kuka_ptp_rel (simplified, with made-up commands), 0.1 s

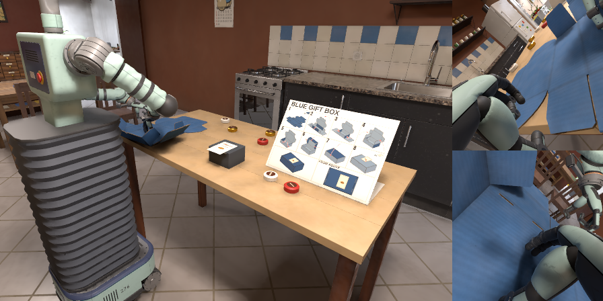R joints 47 26 -70 88 74 -49 -4, 383 41 15, 1 3 -100, 16 99 3, 71, tips 13 -3 104, 18 80 105, 3 81 105. L joints 19 41 -24 79 105 -49 -49, 495 242 32, 19 -26 -95, -58 75 -32, 29, tips 13 -11 90, 13 -68 92, 5 -37 62. Torso joints 328. Base. Camera -391 -1217 545, 68 61 -41, 67 -74 1

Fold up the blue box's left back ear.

R: GRIP(70.0)
L: PTP_REL {A1 0.34, A2 -1.64, A3 0.26, A4 -2.94, A5 1.08, A6 -0.70, A7 -3.36}
L: GRIP(28.4)
